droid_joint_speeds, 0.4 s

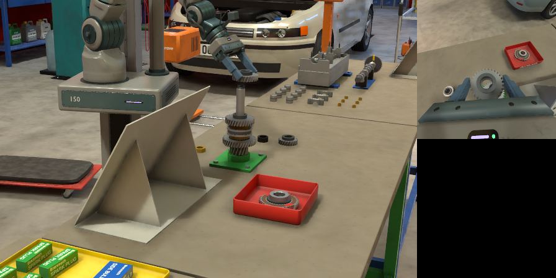R joints -59 19 7 126 11 -9 -11, 285 502 1071, 29 65 -71, 91 -41 -1, 74. Torso joints 592. Base. Camera 2010 659 1420, -94 -14 -30, -15 99 1

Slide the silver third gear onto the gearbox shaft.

[0.10, -0.01, 0.04, 0.03, -0.04, -0.01, 0.03, 0.44, 0.000, 0.000, 0.000, 0.000]
